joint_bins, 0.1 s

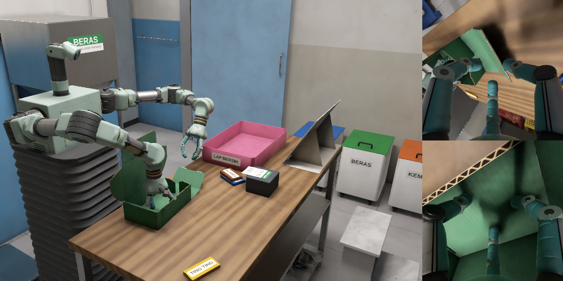R joints 106 7 -130 91 -89 61 25, 505 -21 869, 3 1 -100, -85 -53 -3, 63, tips 0 -42 149, 32 21 148, -32 20 147. L joints 82 67 -82 99 -92 87 95, 469 296 964, 1 -53 -85, -3 85 -53, 36, tips 0 26 147, 23 -13 147, -22 -13 147. Torso joints 361. Base. Camera 1270 -998 1664, -44 81 -38, 88 48 1

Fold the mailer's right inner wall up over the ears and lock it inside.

127 128 127 128 127 127 129 127 128 128 128 127 128 128 128 128 128 128 128 128 129 128 128 128 66 128 128 128 128 128 128 128 128 128 128 128 128 128
